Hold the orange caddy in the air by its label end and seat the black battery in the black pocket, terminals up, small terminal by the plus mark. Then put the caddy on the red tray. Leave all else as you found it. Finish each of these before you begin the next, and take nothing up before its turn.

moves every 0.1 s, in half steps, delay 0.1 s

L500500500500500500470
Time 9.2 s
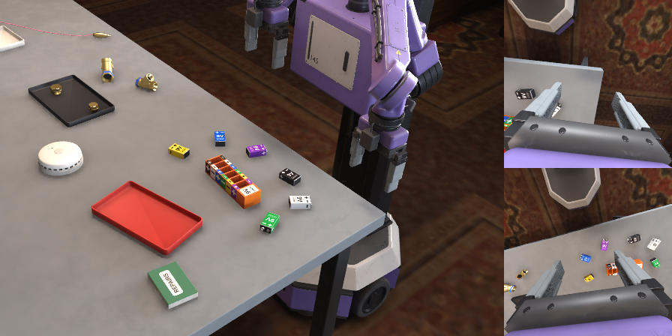C537 R514659569500600500559500420094e503617652 L573692503500600500559500420094e579606581

L493498501503494497500
L483498501506486492500
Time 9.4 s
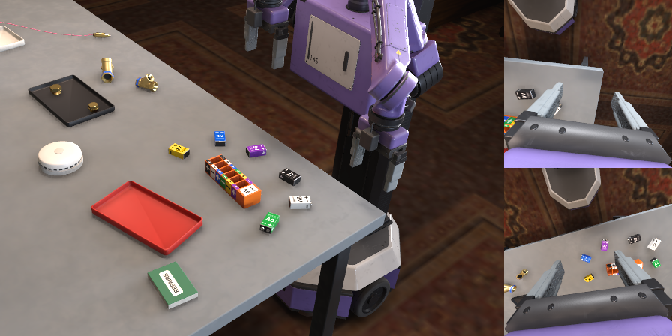C537 R514659569500600500559500420094e503617652 L573692503500600500560500420064e579606581

L464496501514472483500
L446496501522458476500
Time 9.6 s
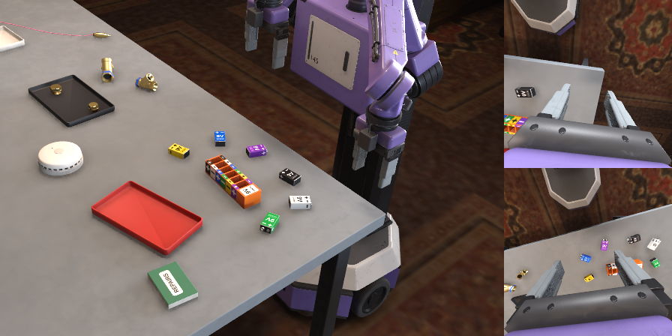C537 R514659569500600500559500420094e503617652 L572692503503600502563500423064e578607580

L432492503529446473500
L423492505535440473500
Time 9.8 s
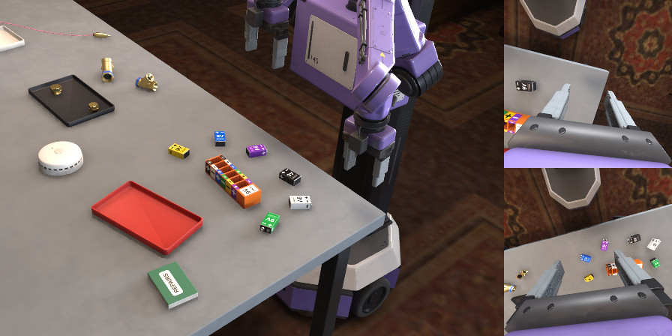C537 R514659570500600500559500420094e503617652 L565691503511599512575500434064e573611575

L419490506539436475500
L414490507542436478500
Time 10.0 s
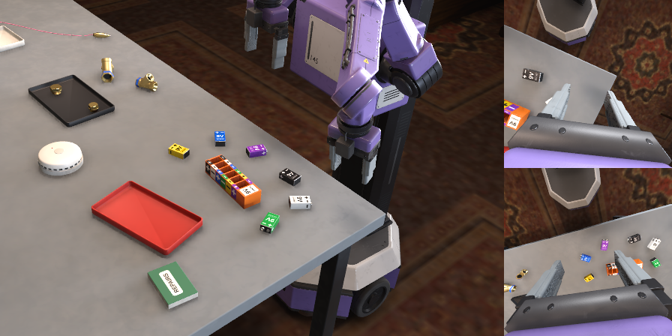C537 R514659569500600500559500420094e503617652 L559690504515596525586500449064e570614568

L411488507546436483500
L410488505547436487500
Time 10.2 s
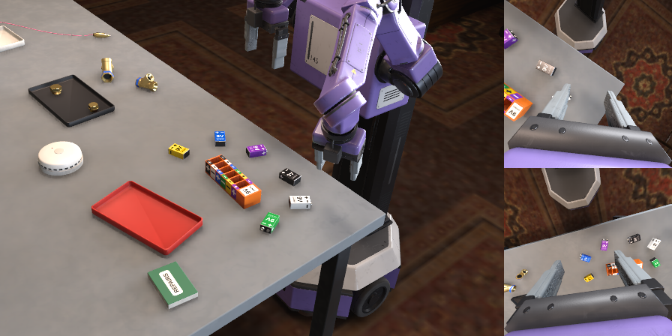C537 R514659569500600500559500420094e503617652 L551689504514591540594500466064e570617559

L409486503548436491500
L406486503547436497500
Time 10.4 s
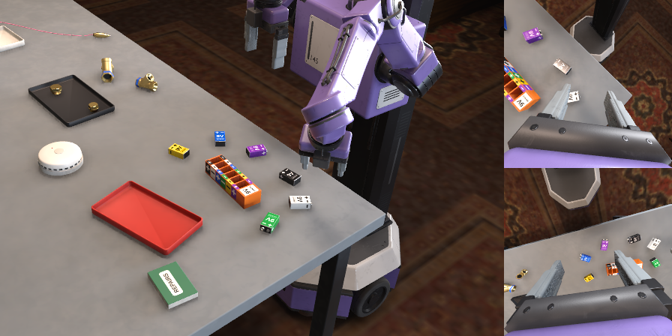C537 R514659569500600500559500420094e503617652 L543688505509584553599500484064e572621549

L405486502548434501500
L403488500549434506500
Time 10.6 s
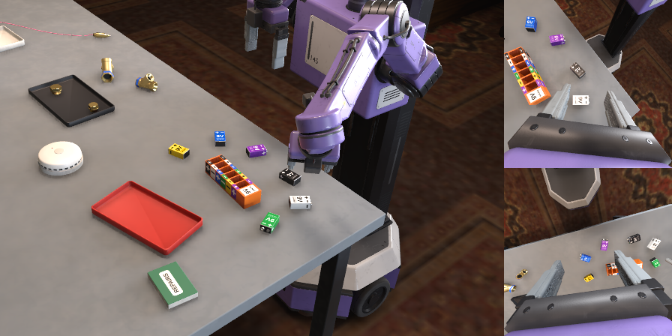C537 R514659569500600500559500420094e503617652 L535687505499576565600500503064e575626541

L401494500547434510500e522552439
L399504498547434515500e511544457
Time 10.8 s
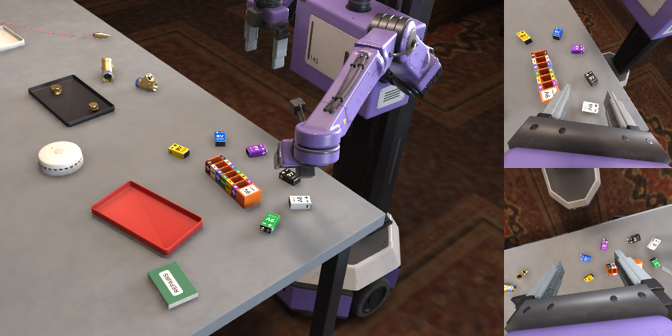C537 R514659569500600500559500420094e503617652 L529687505488569571599500517064e577628538

L404518497543438516500e500538472
L412534495538444517500e495534478
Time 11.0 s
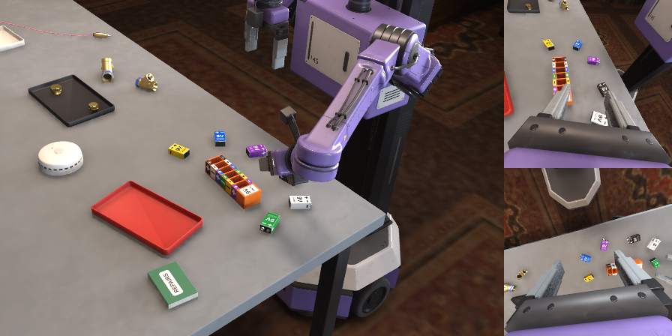C537 R514659569500600500559500420094e503617652 L521687505472559576594500535064e578633534

L431542493530454517500e491528486
L450542493520466515500
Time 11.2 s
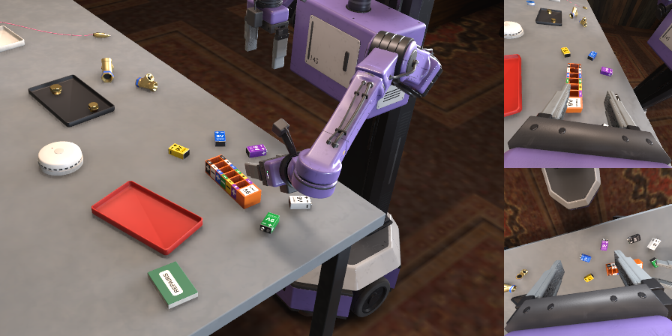C537 R514659569500600500559500420094e503617652 L512691505455547576586499551064e577637531

L469530495511478509500
L483516499
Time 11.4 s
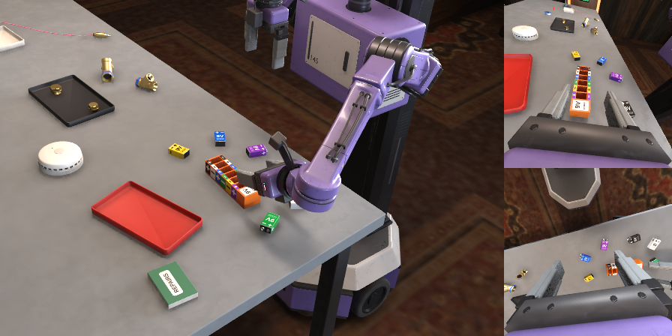C537 R514659569500600500559500420094e503617652 L509694504448542575582500557064e576639530

L493506501503494503500
hold
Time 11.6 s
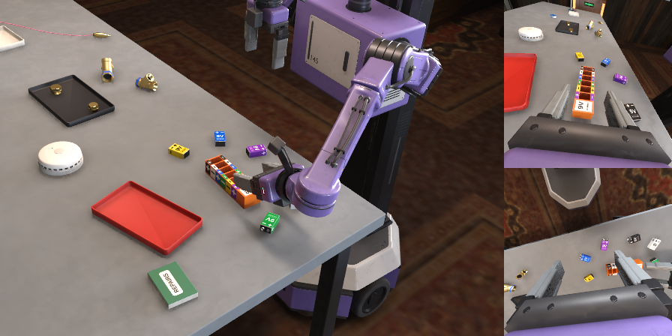C537 R514659569500600500559500420094e503617652 L509695504447541574581500559064e576639530

hold
hold
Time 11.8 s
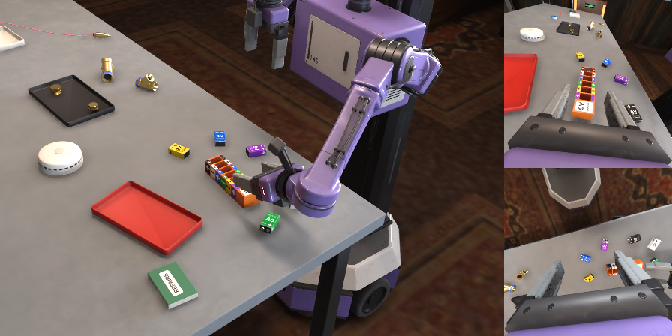C537 R514659569500600500559500420094e503617652 L508695504446540574581500559064e576639530

L495528504
L492552509
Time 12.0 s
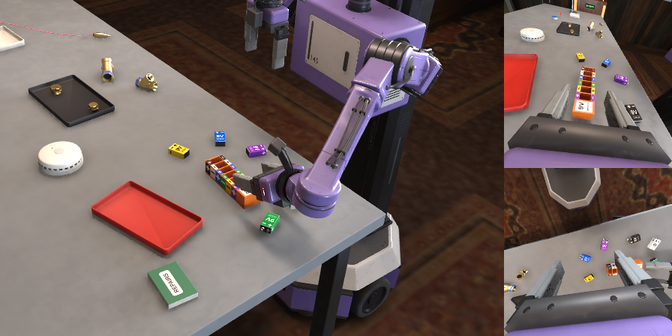C537 R514659569500600500559500420094e503617652 L508696504446540574580500559064e576639530

L489566512500498500500
L491556511
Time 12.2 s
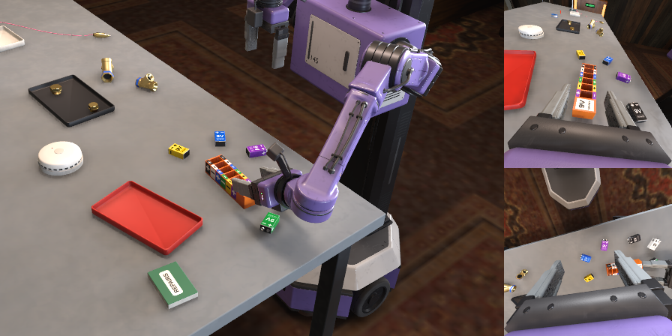C537 R514659569500600500559500420094e503617652 L507702505446540574580500559064e574642530

L494536508
L498518504
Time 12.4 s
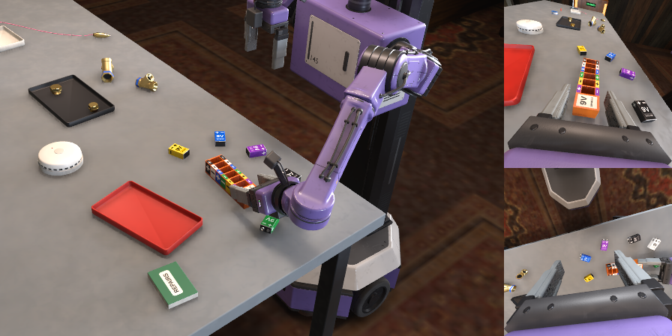C537 R514659569500600500559500420094e503617652 L507706506445540573580500560064e573643530

L498506501
hold
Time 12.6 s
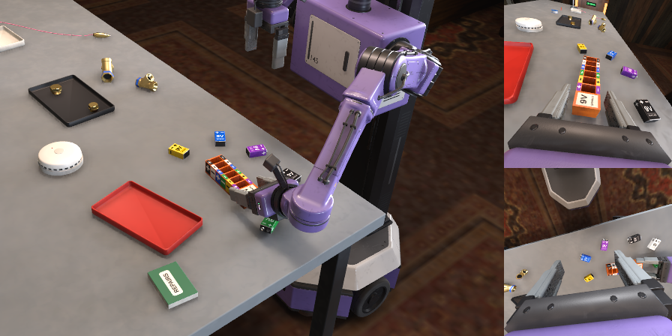C537 R514659569500600500559500420094e503617652 L507706506445540573580500560064e573644530

hold
L500500500500500500466
hold
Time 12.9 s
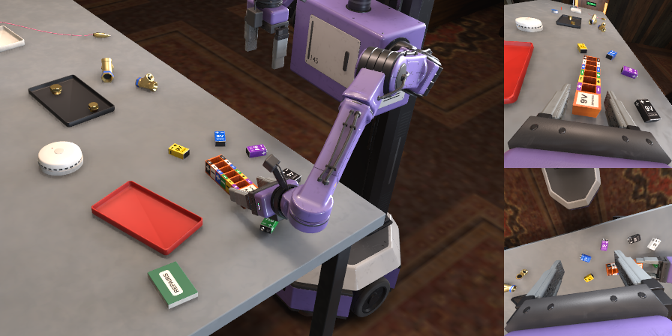C537 R514659569500600500559500420094e503617652 L507706506445540573580500560064e573644530

hold
hold
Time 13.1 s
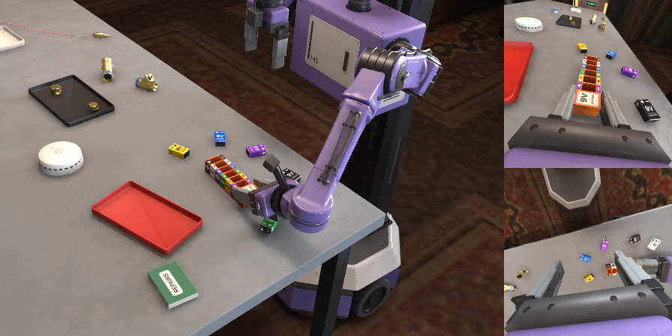C537 R514659569500600500559500420094e503617652 L507706506445540573580500560045e573644530

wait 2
R500500500500500500460 L500484500
R500500500500500500460 L501466502
